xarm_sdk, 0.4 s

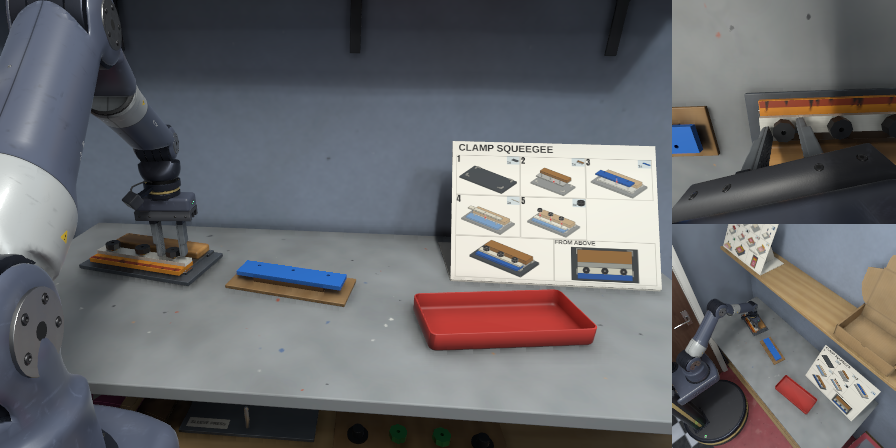R 619 112 58, 0 0 -100, -6 100 0, 36. Base. Camera -174 -291 458, 92 7 -38, 8 -100 1
arm.set_servo_cartesian([618.7, 111.8, 57.5, -179.7, -0.3, -176.4])
arm.set_gripper_position(279)
base.move(0.0, 0.0, 0.0)

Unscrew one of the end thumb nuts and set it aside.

arm.set_servo_cartesian([618.8, 111.4, 56.5, -179.6, 0.0, -232.2])
base.move(-0.1, -0.1, 0.0)
